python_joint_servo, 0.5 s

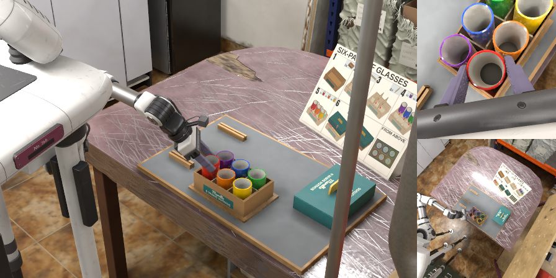R joints -43 93 84 144 111 64 -49, 558 -260 121, 31 -53 -79, -86 -51 0, 53. Torso joints 563. Base. Camera -666 -967 1175, 71 41 -57, 50 -87 -1
arm.servo_j([-0.746, 1.622, 1.467, 2.522, 1.941, 1.112, -0.849])
arm.gripper.move(0.053)
torso.move(0.563)
base.move(0.000, 0.000, 0.000)

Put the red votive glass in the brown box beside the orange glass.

arm.servo_j([-0.749, 1.606, 1.533, 2.527, 2.009, 1.089, -0.861])
arm.gripper.move(0.063)
